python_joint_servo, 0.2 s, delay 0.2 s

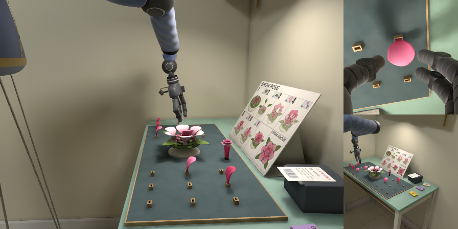R joints 80 -4 -106 67 -70 -15 102, 832 211 879, 21 -3 -98, 49 87 8, 48, tips 0 -36 177, 15 35 178, -15 34 178. Torso joints 866. Base. Camera 435 -926 1174, 28 93 -23, 96 -29 -2
arm.servo_j([1.404, -0.068, -1.854, 1.171, -1.217, -0.268, 1.774])
arm.gripper.move(0.048)
arm.move_thumb(0.000, -0.036, 0.177)
arm.move_index(0.015, 0.035, 0.178)
arm.move_middle(-0.015, 0.034, 0.178)
torso.move(0.866)
base.move(0.000, 0.000, 0.000)

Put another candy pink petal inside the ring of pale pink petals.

arm.servo_j([1.395, -0.070, -1.858, 1.163, -1.207, -0.274, 1.768])
arm.move_thumb(0.000, -0.036, 0.176)
arm.move_middle(-0.015, 0.035, 0.178)
